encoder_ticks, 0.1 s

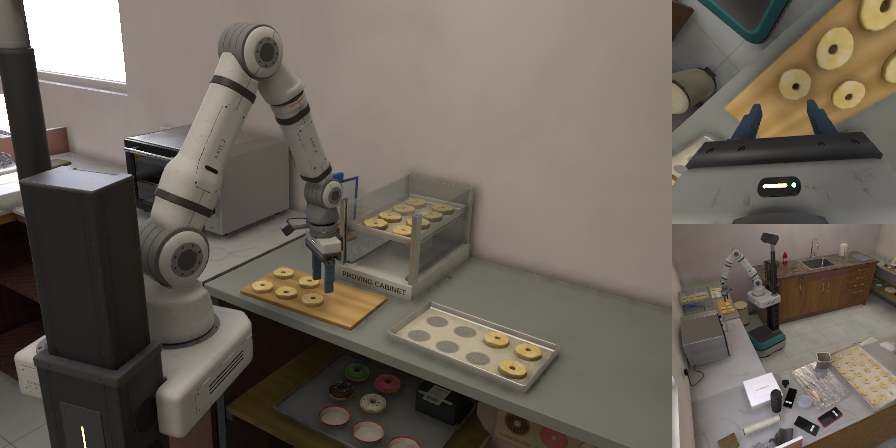R joints 25 25 130 0 25 22, 417 -166 75, 0 0 -100, 73 69 0, 65. Torso joints 509. Base. Camera -822 -640 719, 88 31 -35, 34 -94 2
2332,2329,3526,2045,2336,2297,65,509,0,0,2048

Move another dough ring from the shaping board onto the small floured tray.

2301,2348,3543,2063,2305,2306,65,509,0,0,2048
